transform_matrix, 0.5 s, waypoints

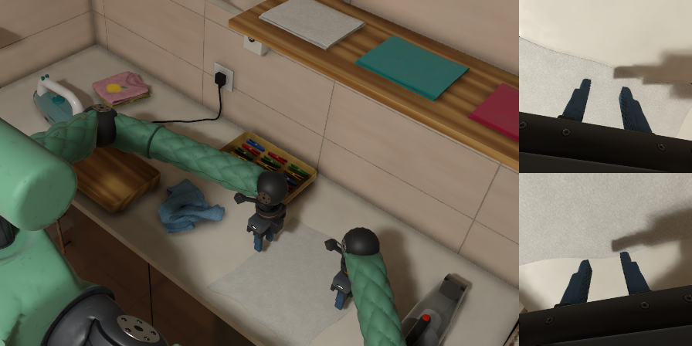R 708 -363 57, 0 0 -100, 100 -1 0, 40. L 717 -91 58, 0 0 -100, 100 -1 0, 40. Base. Camera -224 -679 1340, 61 41 -68, 62 -78 8
right matrix: 0.010 1.000 -0.003 0.708 1.000 -0.010 -0.001 -0.363 -0.001 -0.003 -1.000 0.057; gripper: 0.040
left matrix: 0.010 1.000 -0.001 0.717 1.000 -0.010 -0.002 -0.091 -0.002 -0.001 -1.000 0.058; gripper: 0.040
base: 0.000 0.000 0.000

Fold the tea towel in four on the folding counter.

right matrix: 0.010 1.000 -0.002 0.708 1.000 -0.010 -0.001 -0.363 -0.001 -0.002 -1.000 0.018
left matrix: 0.009 1.000 0.003 0.718 1.000 -0.009 -0.004 -0.090 -0.004 0.004 -1.000 0.019
